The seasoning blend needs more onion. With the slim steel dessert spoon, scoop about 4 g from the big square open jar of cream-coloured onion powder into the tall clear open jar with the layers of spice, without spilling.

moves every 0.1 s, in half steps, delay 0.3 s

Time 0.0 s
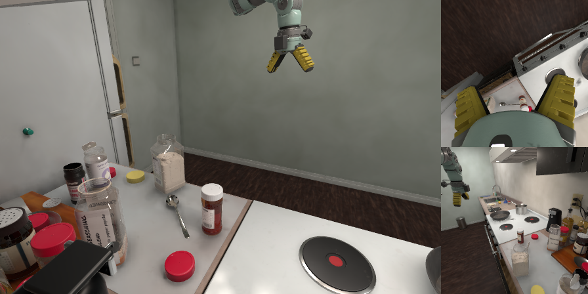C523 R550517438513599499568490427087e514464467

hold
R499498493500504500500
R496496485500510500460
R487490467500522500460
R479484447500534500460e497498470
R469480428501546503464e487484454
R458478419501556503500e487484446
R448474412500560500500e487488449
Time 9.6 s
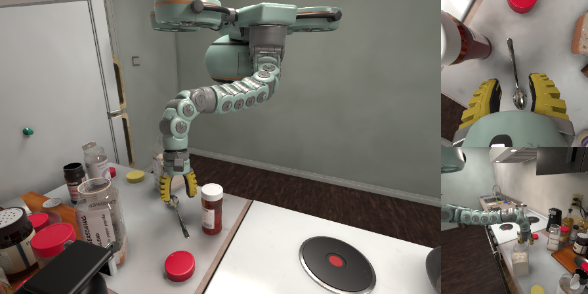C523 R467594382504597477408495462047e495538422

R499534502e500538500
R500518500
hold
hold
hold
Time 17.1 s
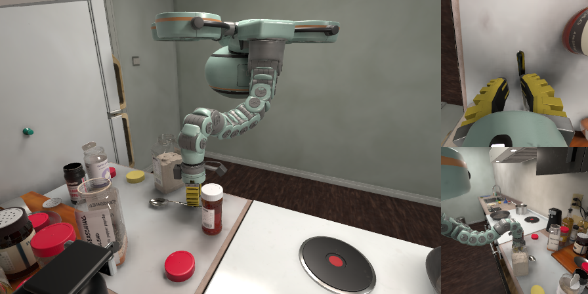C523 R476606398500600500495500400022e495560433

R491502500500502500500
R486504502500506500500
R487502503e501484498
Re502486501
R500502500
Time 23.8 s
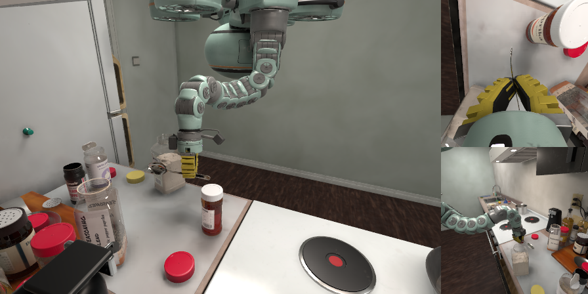C523 R474580394499598481493481402001e493533440

R500476500e501472498
Re501486498
hold
Re500498500
R501498498
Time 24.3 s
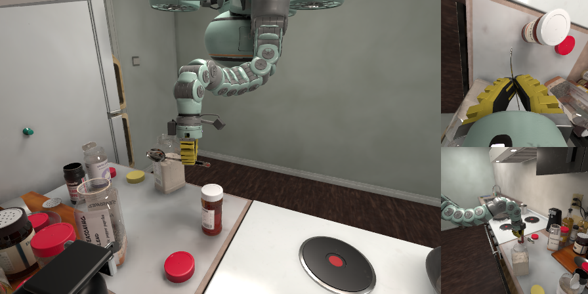C523 R474572394499598481493481402001e494524440

hold
hold
R498496495493500501500
R496492491486502502500
R492486485473502505500
R491482478460504505500
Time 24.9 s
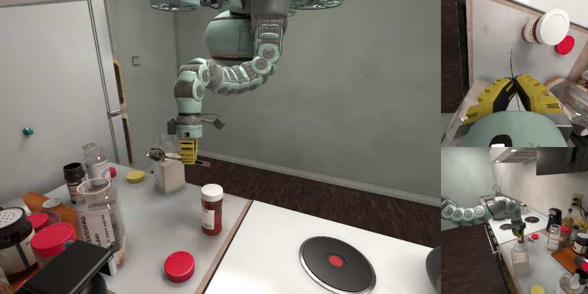C523 R474572394499598481493481402001e493524440

R488478474450506506500
R487472473443508507500
R484468474441512506500
R482466478443518507500
R480462481442522509500
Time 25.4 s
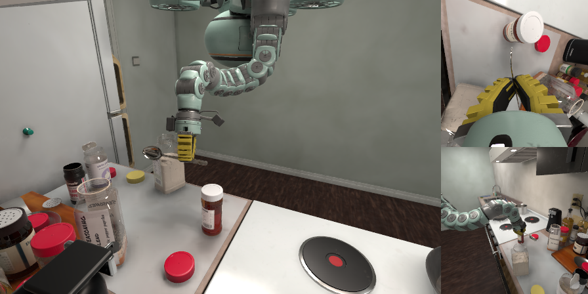C523 R472567389493588452492452413001e491529453

R479462485444524510500
R473464491446530509500
R473464496448534510500e529536528
R477464497451534509500e538550514
R478464500454534508500e547560499
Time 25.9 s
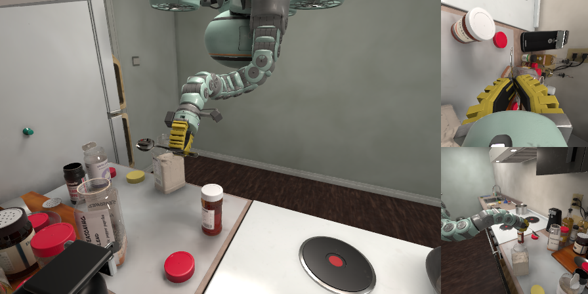C523 R467558384477555420485416447001e493535465

R478470505462532505500
R479478507469532505500
R479480507471530504500
R480480508475530505500
R481482511479528503500
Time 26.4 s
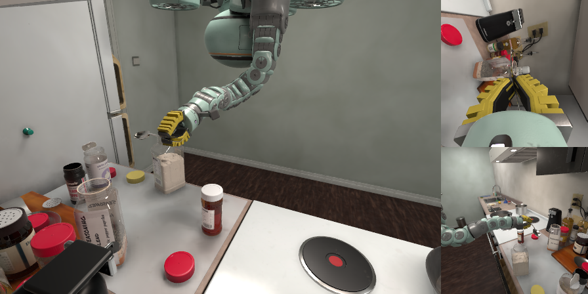C523 R461550384451520415481403488001e505549465

R484484510481528502500
R484486510481526502500
R486490511484526501500
R487492512486524502500
R488492510487522500500
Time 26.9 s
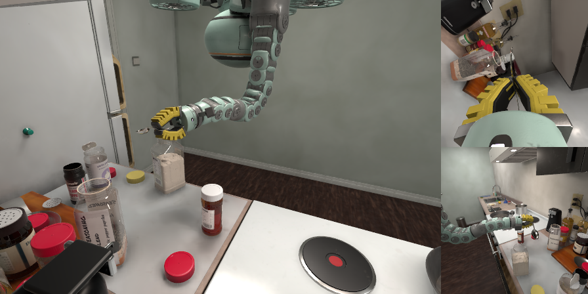C523 R457545386431503428483402513001e521554453

R488492510487522500500
R488494510487524498500
R487492512487526498500
R487490512487526498500
R487488513487526498500e498466477
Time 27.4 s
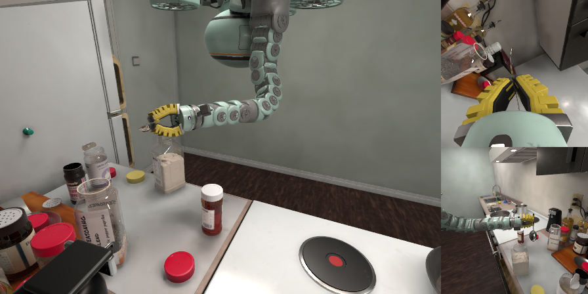C523 R454543389417494444487405528001e532546440

R485488517486530497500e490482484
R483492521485536495500e482490487
R484498523486540493500e476492486
R486500524489542490500e466494488
R486500524490542488500e453490488
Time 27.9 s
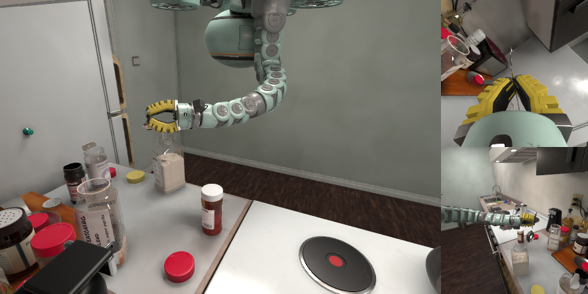C523 R450541393406491467494410542001e531536434

R488502521491538487500e445486488
R493504519493534487500e440478490
R496506516494530490500e444474488
R495504515497526492500
R496500513496520494500
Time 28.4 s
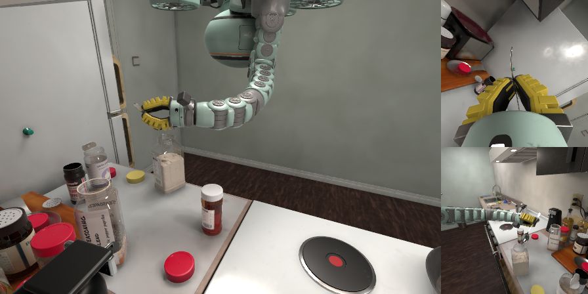C523 R447541398400499502502415552001e520533431

R496498509496514494500
hold
hold
hold
hold
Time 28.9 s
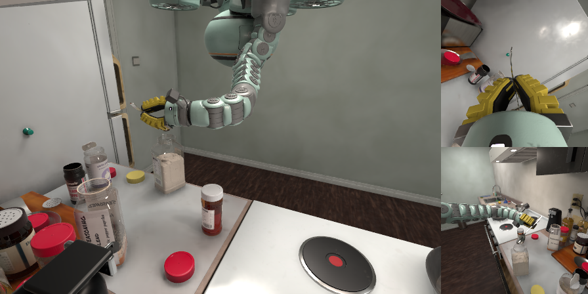C523 R446541402402505520507416554001e514529427

R501498498e484484501
Re473474500
Re471470499
R499502502e478474496
Re482474496
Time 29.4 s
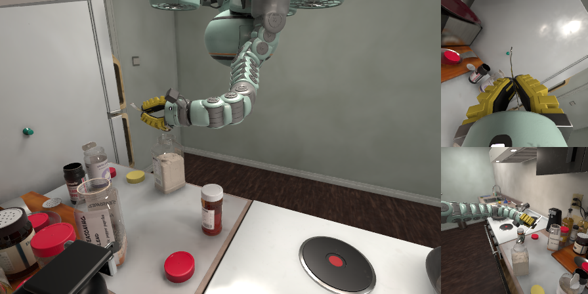C523 R446541401402505520507416554001e512526427

Re485476490
R501502498e488474487
R501500498e490474484
Re494476486
Re496476487
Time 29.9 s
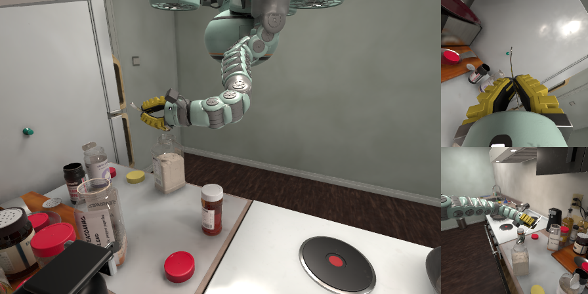C523 R446541401402505520507416554001e507520426

hold
Re501476485
Re501472476
R500496500500502500500
Re502488492
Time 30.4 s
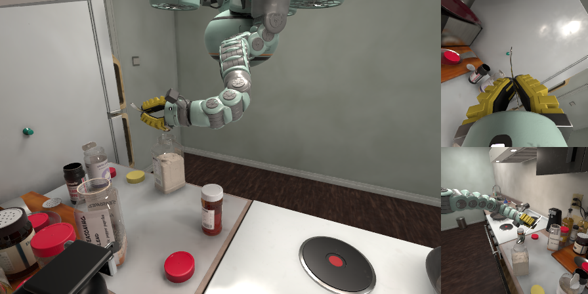C523 R446541401402506520506416554001e507514423

R502506501
hold
hold
hold
R499500506494500504500
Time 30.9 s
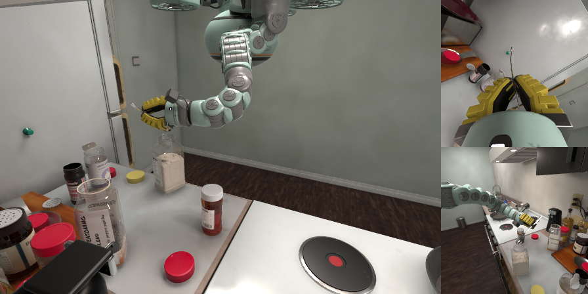C523 R446541401402506521507416554001e507511420

R497500514486500506500e499492506
R498502526477500511500e501490503
R500500531469502513500e504488500
R504504533462504513500e510488494
R506506532462506513500e513490491
R507506530462506513500e511496492
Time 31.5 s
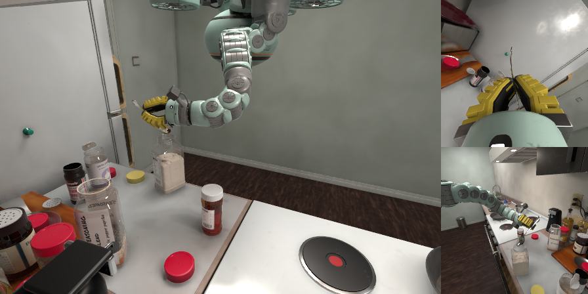C523 R446541406402502520512426566001e507510421

R508510533461506512500e507504499
R509516531461506512500e505508503
R507520530463506511500e502514505
R508522529463506511500e500516504
R508526529466506510500e498520504
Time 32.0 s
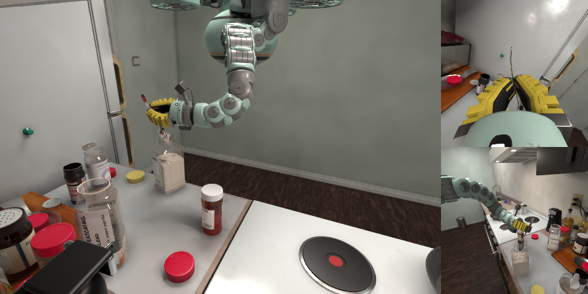C523 R448543414403499524522454586001e509509420

R507536521470504510500e496530504
R504544515477504506500
R502548510482502504500
R500544504487502503500
R499534497503500499500
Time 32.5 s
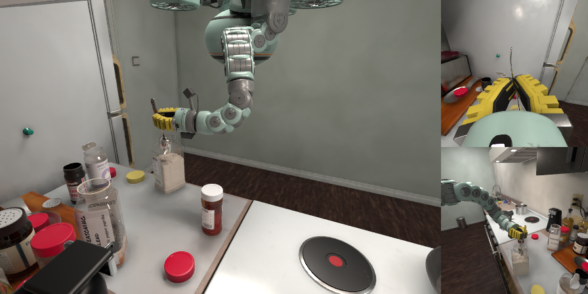C523 R450552420404498528528481594001e508516421

R496520489519496494500
R496510485530494490500
R496508485535494488500
R498506486537496489500
R499504488537496489500
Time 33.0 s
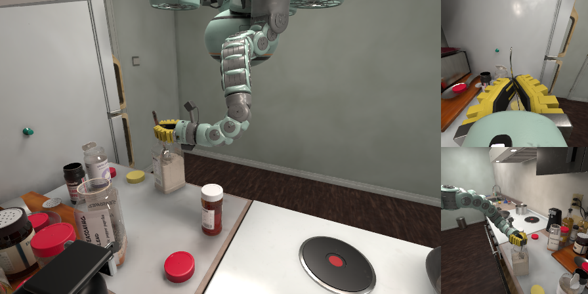C523 R449559419404498527527474593001e508524421

R498502490537496489500
R498502490535496488500e499496502
R497500487533496487500e496496503
R497498487532494489500e496496503
R498494481534494490500
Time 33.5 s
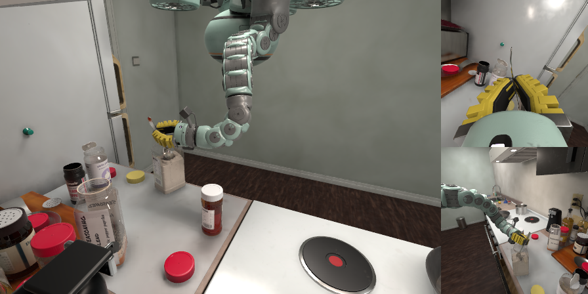C523 R449560416403499523520444581001e508524419

R496496480534494490500e498496499
R496496476532496489500e499496497
R495496479531496491500e498496499
R496496476530494490500e500494487
R495494479526496493500
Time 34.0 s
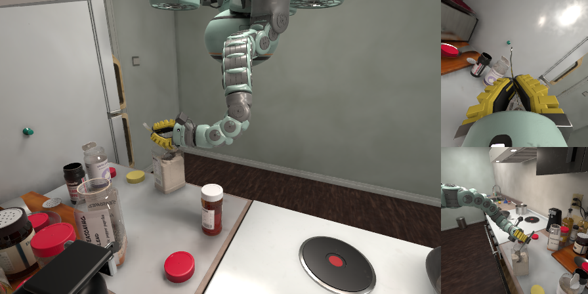C523 R448559411402502520510422562001e508522419

R495484478516498495500
R494480481
R494474481
R495474484
R496478482507498499500
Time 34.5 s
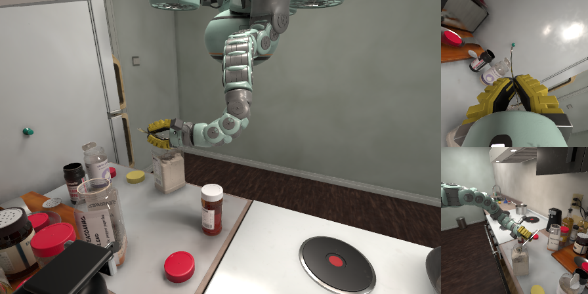C523 R446556406402505518504412547001e508520416

R496484480518498496500
R496492480526496493500
R498496481531496491500
R499496484534496490500
R500494487532494489500
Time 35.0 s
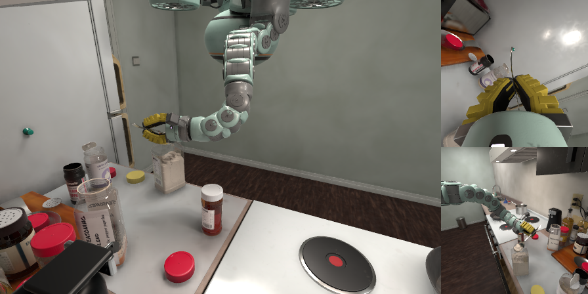C523 R445552401402506517501407538001e508516414

R500492491527496491500e500486500
R500496496519498494500e496496504
hold
R501500498503500499500
hold
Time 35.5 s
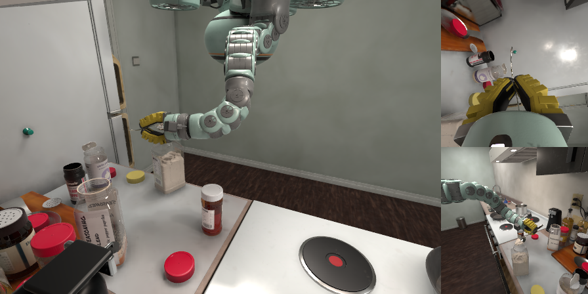C523 R445551398402509516493401513001e508513412

hold
hold
hold
hold
hold
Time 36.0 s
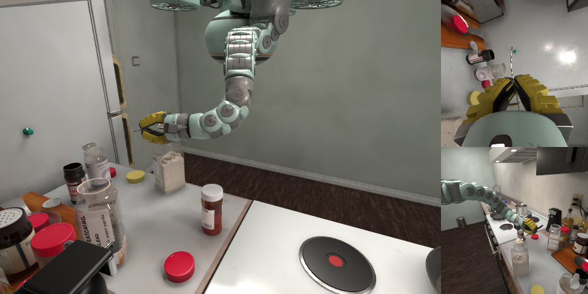C523 R445551398402510516492401512001e508513412

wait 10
R500498496500498500500
R499496488500494500500
R499492479500492500500
R497490470500488500500
R499488457500482500500
R499484448500478500500
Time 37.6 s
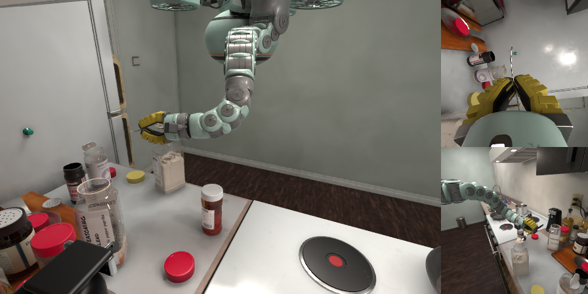C523 R445550396401510513492401512001e508513412

R499480439500476500500
R496478436501474498500
R499478435500472500500
R501478436500472500500
R503480436500472500500
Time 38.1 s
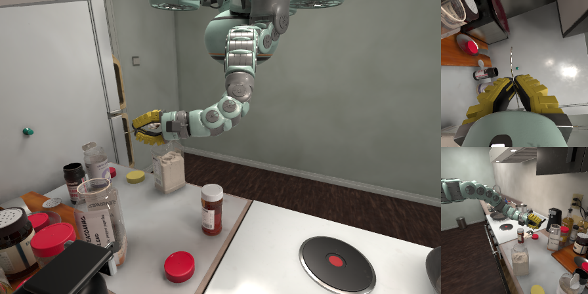C523 R445546383401510495489401510001e508510411

R502478438500472500500
R504478442500470500500
R504478442500470500500
R505480445500472500500
R508482444501472498500
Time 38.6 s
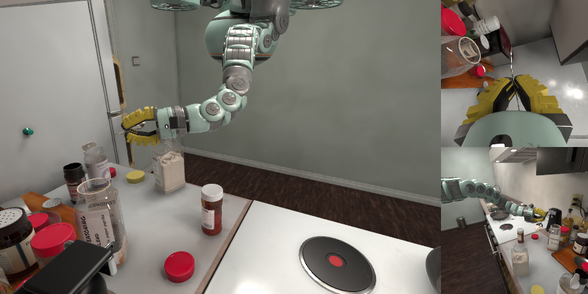C523 R445540367405510471488401508001e507508410

R511480447500472500500
R511478447500470500500
R510480449500472500500
R511480447501470498500
R514480449500470500500
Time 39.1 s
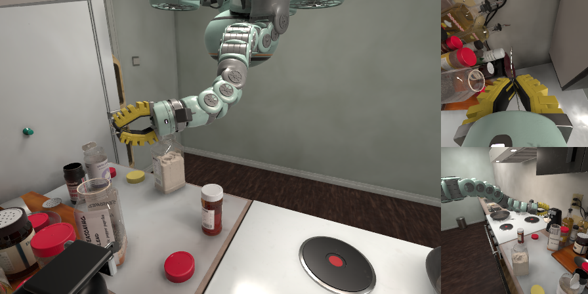C523 R447535353415510449486401504001e504505410

R513478451500470500500
R514480453500472500500
R513476455500472500500
R512482463500476500500
R508486470500480500500
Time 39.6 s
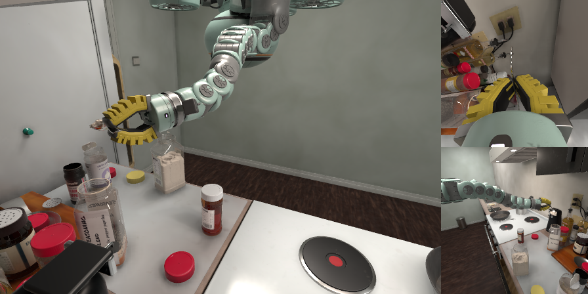C523 R450530340430510429485401500001e500506411

R506490479500484500500
R504490484498488499500
R503494490
R503498495500496500500
R501502498
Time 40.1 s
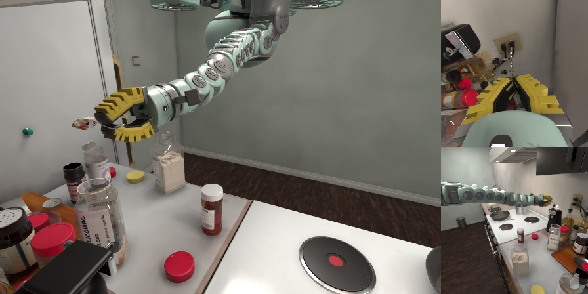C523 R452526333443510419485401498001e497509412

hold
hold
hold
R500500500
R500508500e503510499
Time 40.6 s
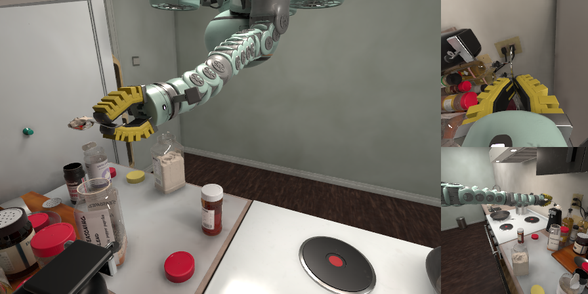C523 R453526332444510418485401498001e497510412

R500522500e503526499
R500540500e505544498
R500546500e505552498
R500542500499502502500e504546497
R500542500e501544498
R500546500e500546500
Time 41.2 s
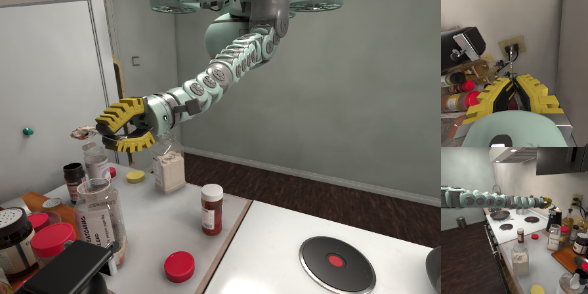C523 R453533332444510418485401498001e498518412

R500546500e500546500
R500544500e498542499
R500542500e498542499
R500540500e498540499
R501532498e496528500
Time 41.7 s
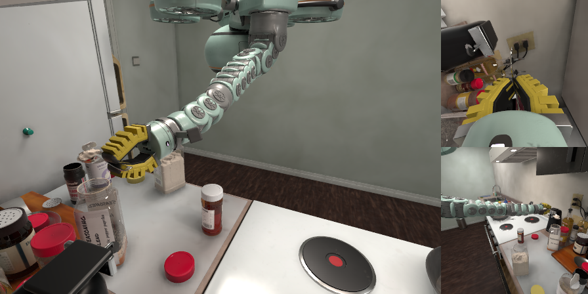C523 R453545332443510418486401498001e499529411

R498516499e494512499
hold
hold
hold
R502502501
